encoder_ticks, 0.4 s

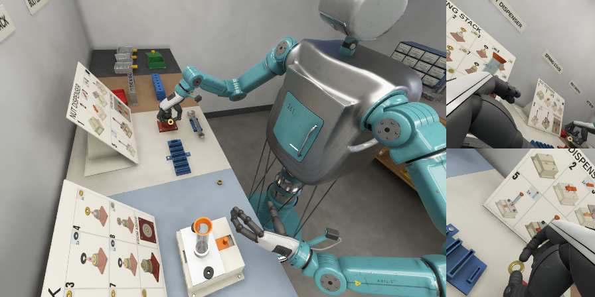R joints 29 32 -13 106 27 -83 19, 535 -299 94, 2 1 -100, 100 0 2, 9, tips 18 30 107, 18 63 108, 7 44 64. L joints -1 68 -31 106 17 38 112, 394 224 155, 3 -100 -6, -98 -2 -21, 96, tips 15 12 123, 21 -106 124, 4 -106 125. Torso joints 347. Base. Camera 616 441 641, -32 -65 -69, -93 35 10
2382,2408,1905,3253,2356,1099,2267,9,18,30,107,18,63,108,7,44,64,2041,2824,1694,3255,2242,2478,3323,96,15,12,123,21,-106,124,4,-106,125,347,0,0,2048

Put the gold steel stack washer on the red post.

2365,2422,2035,3176,2567,1145,2213,4,18,32,105,19,59,106,7,44,64,2041,2824,1694,3254,2241,2478,3324,96,15,12,123,21,-106,124,4,-106,125,347,0,0,2048
